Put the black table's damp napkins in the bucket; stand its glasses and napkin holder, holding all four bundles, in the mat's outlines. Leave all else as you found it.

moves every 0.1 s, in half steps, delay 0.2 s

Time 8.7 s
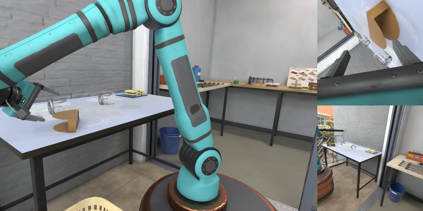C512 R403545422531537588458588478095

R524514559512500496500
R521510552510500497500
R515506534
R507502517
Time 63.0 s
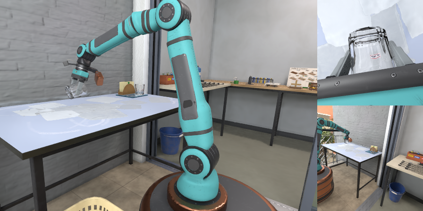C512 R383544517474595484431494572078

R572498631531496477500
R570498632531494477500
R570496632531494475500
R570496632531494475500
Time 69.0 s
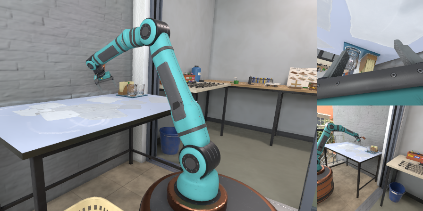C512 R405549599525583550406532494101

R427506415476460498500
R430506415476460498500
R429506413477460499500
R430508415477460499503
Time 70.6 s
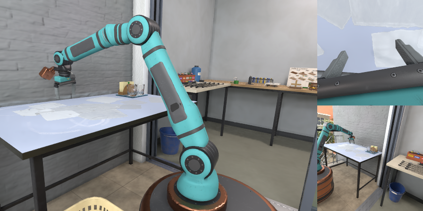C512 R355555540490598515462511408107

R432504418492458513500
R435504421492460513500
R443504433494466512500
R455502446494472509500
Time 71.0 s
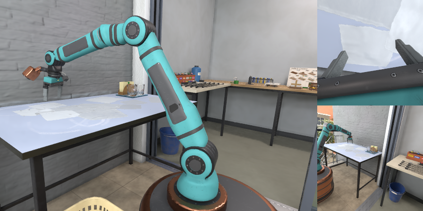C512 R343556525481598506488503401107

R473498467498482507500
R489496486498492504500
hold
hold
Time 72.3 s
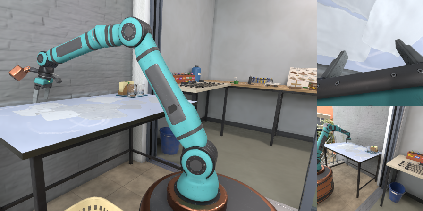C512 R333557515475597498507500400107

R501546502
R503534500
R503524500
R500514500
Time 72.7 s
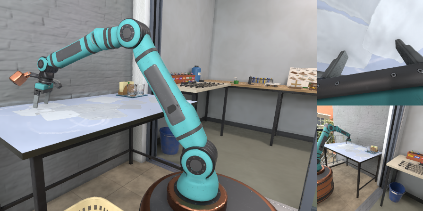C512 R333565516475597498507500400107

hold
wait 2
R502506499
R502504499500500500460
R502504499500500500460
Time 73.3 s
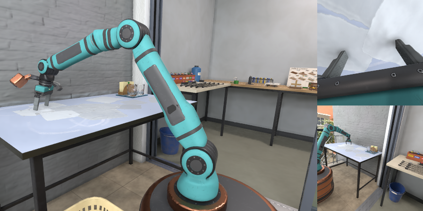C512 R333567516474597498507500400107

R503504500500500500460
R503504500500500500460
R503504500500500500490
R500504500500500500490
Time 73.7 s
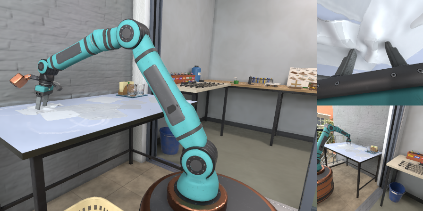C512 R333567515475597498507500400057

R502504499500500500490
R502504499500500500490
R502504499500500500490
R503504500500500500490
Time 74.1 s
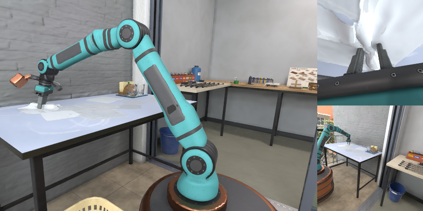C512 R333567516474597498507500400034

R503504500500500500490
R503504500500500500490
R502504499500500500493
R502504499500500500494
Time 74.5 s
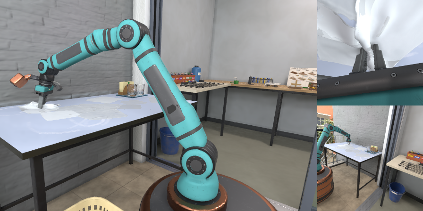C512 R333567516474597498507500400015

hold
hold
hold
hold
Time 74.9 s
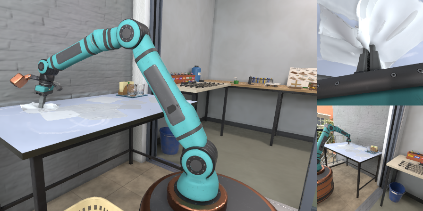C512 R333567516474597498507500400003

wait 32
R502502499
R502496499
R503484500
R508460504
R514432509
R519402516
R521386519
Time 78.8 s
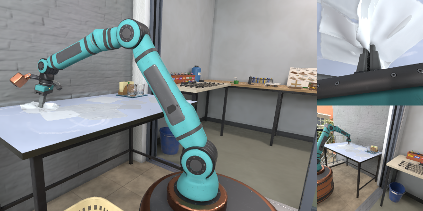C512 R333565516475597498507500400003

R524376519
R524374519
R524376519
R524380519
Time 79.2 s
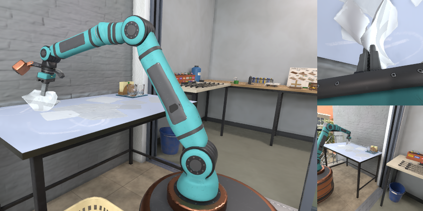C512 R337547519474597498507500400003

R522400516
R517422513
R510454507
hold
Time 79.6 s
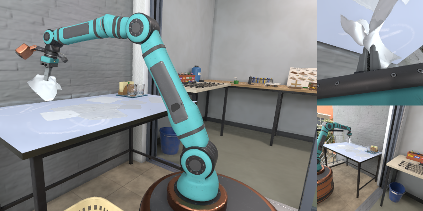C512 R341526522474597498507500400003

hold
hold
hold
hold
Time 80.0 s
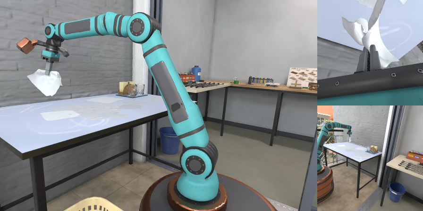C512 R342521523474597498507500400003

hold
R503496498
hold
hold
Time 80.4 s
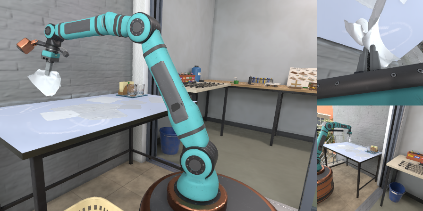C512 R342521523474597498507500400003

hold
hold
hold
hold
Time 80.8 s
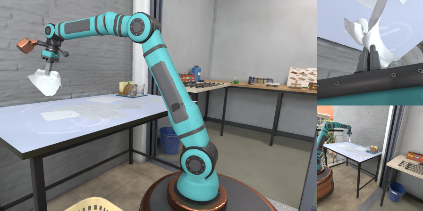C512 R342521523474597498507500400003

hold
B499498500
B497493500
B494485500
B491476500
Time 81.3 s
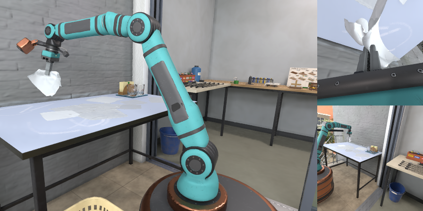C512 R342521523474597498507500400003

B487467500
B484459500
B481453500
B478447500
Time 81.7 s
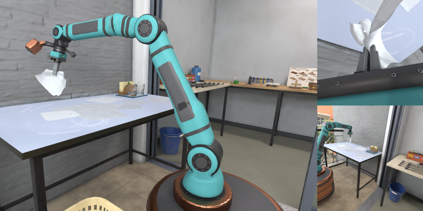C512 R351521530474597498507500400003

B476442500
B475437500
B474434499
B472431499
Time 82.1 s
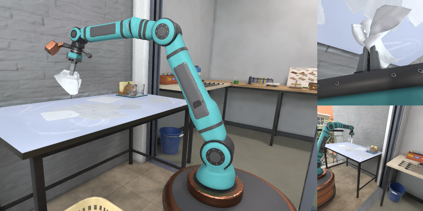C512 R370521544474597498507500400003

B471430499
B471430500
B472431500
B473433500
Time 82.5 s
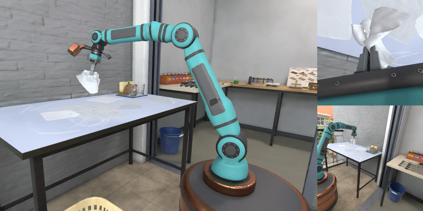C512 R397521565474597498507500400003

B474435500
B475439500
B477444500
B480451499
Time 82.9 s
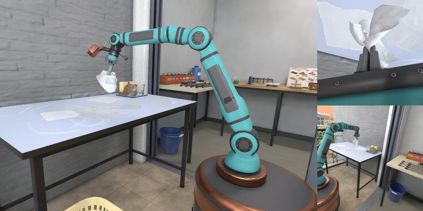C512 R417521581474597498507500400003

B483457499
B486464500
B489472500
B492480500
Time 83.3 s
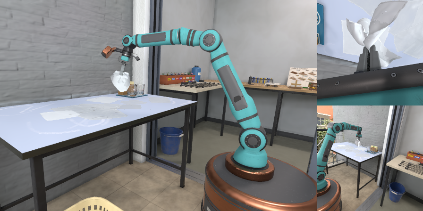C512 R434521594474597498506500400003

R500498497 B495489500
hold
hold
hold
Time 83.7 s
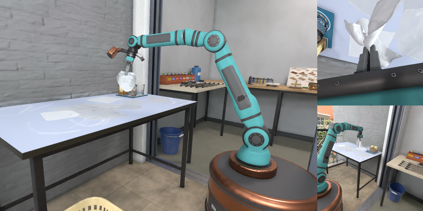C512 R440521599474597498507500400003

hold
hold
hold
hold
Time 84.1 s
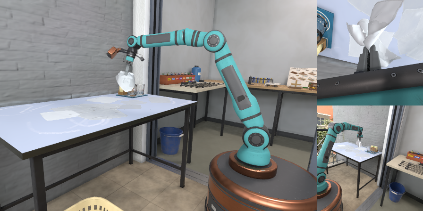C512 R440521598474597498507500400003

hold
hold
hold
hold
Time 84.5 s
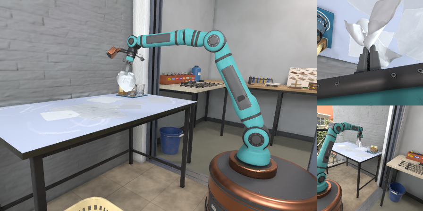C512 R440521598474597498507500400003

hold
hold
hold
hold
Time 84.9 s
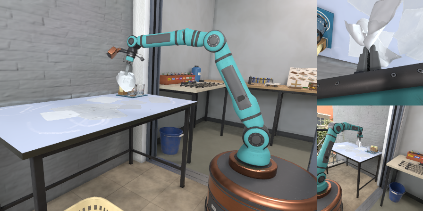C512 R440521598474597498507500400003

R528498511500506500500
R557498523499514498500
R593496538499522498500
R610496545498526497500
R621496553499530496500
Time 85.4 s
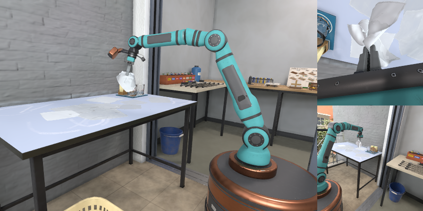C512 R445521601475597499502500400003

R624498553499530496500
R626498553499532496500
R626498553499532496500
R626496553499532496500
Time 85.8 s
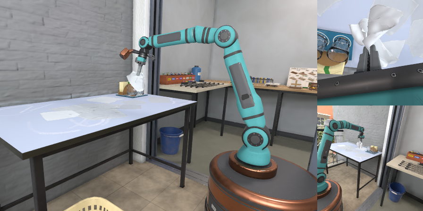C512 R463521609476597502486499401003

R625496552500530497500
R626498553500530497500
R626496553502530496500
R625498555502532496500
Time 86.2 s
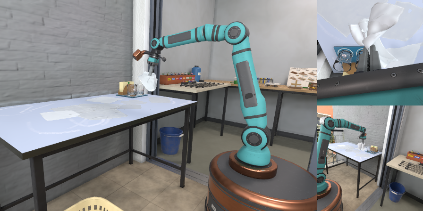C512 R485521618479598505467498406003

R624498553500532497500
R625496552502532499500
R625496552502530499500
R625496552503530498500
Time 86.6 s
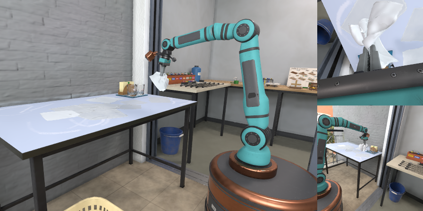C512 R510521629482598510448499415003

R625498552502530499500
R625498552502532499500
R625496552502532499500
R625498552503532498500
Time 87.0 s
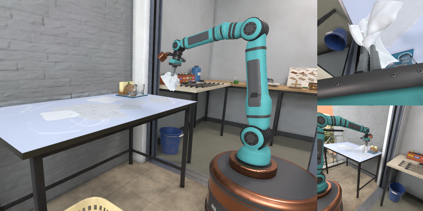C512 R530521638484598513434499425003

R624500553504530499500
R622510551504530499500
R621520553503530500500
R616538549503528500500
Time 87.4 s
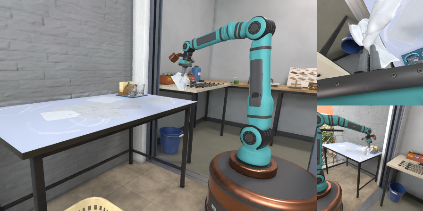C512 R554521648487598517420500440003

R607556548503526500500
R592578541503522500500
R575598534503520500500
R555614527503514500500
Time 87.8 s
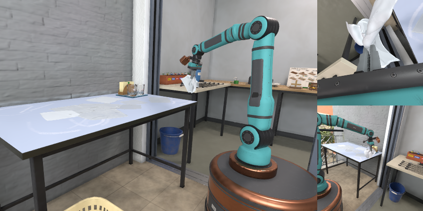C512 R572527656489597520412499453003

R539622519502510499500
R523626511502506499500
R511628504
R501630502
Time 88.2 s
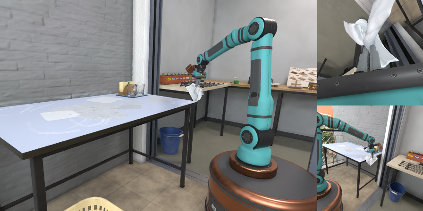C512 R583547662490597522407499463003

R501630502
R498630501
R500630500
R498630501
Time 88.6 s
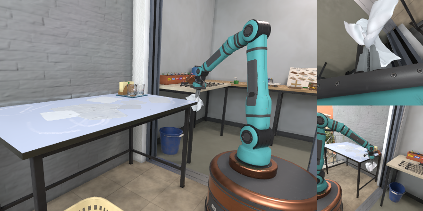C512 R585570663491597522407500464003

R498630504
R496630508
R493628515503500500500
R489626526504500502500
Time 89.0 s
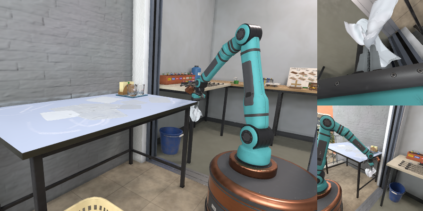C512 R584594664491597522407500464003

R486622538507500502500
R481616549507500502500
R479608555508500504500
R479588553507500502500
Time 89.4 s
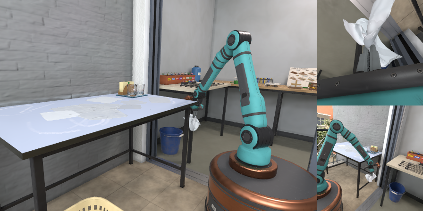C512 R583617668491597524407500464003

R482566543507500502500
R489534526
hold
R500498503
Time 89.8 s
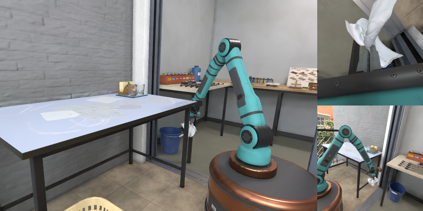C512 R579634678489596528407500464003

hold
hold
hold
hold
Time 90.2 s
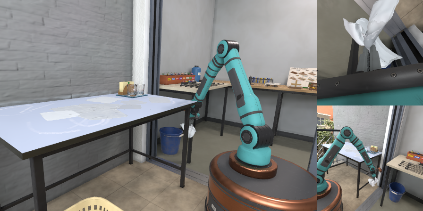C512 R578636679489595529407500464003

hold
hold
hold
hold
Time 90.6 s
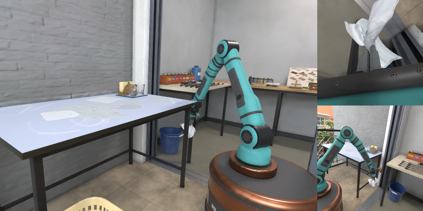C512 R578636679489595529407500464003

hold
hold
hold
hold
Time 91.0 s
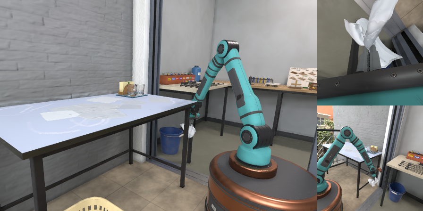C512 R578636679489595529407500464003

R492502523503500500500
R480506550507500502500
R467514584510500503500
R460516601511500504500
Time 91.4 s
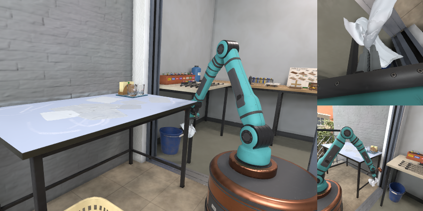C512 R577637683489595530407500464003

R455518615511500504500
R453518619514500505500
R455516620514500505500
R453516619515500507500
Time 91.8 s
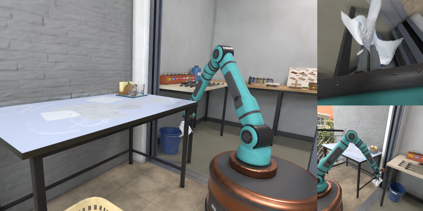C512 R571640699487593535407500464003

R455516620514500505500
R453518619514500505500
R455518620514500505500
R453518619515500507500
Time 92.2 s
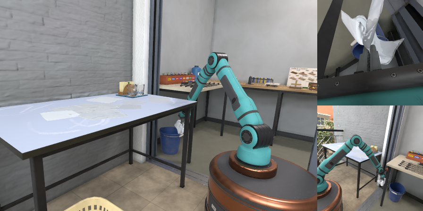C512 R562644721484590541407500464003

R455516620515500507500
R453518619514500505500
R453520619514500505500
R455526618514500505500
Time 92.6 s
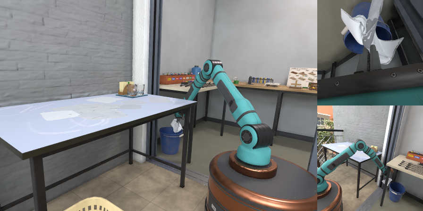C512 R554648742481586548407500464003

R457536611512500503500
R461550606510500503500
R464570593507500502500
R469586583
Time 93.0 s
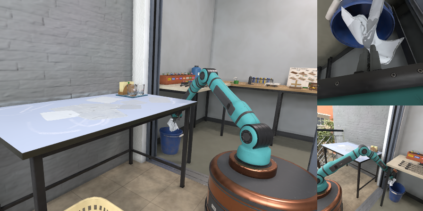C512 R545655765479582554407500464003

R472598570
R475604561500500500500
R479608555
R481604551
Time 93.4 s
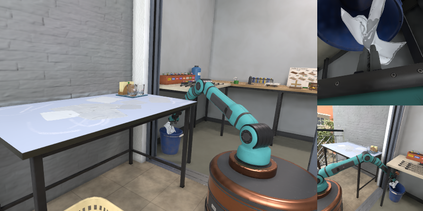C512 R540669777479581555407500464003

R483588545500500500500
R487566532500500500540
R491536519500500500540
R498512507500500500540
